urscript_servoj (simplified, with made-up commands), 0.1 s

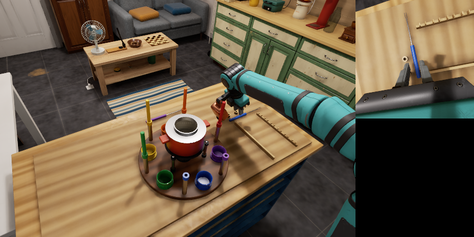R joints 11 6 100 -23 73 -90, 689 -207 68, -3 -38 -93, -100 8 0, 26. Camera 223 486 726, 59 -43 -68, -57 -82 3
servoj([0.1920, 0.0973, 1.7375, -0.4006, 1.2819, -1.5729])
rq_move(195)

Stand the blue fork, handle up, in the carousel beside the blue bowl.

servoj([0.1927, 0.1082, 1.7824, -0.4075, 1.2313, -1.5513])
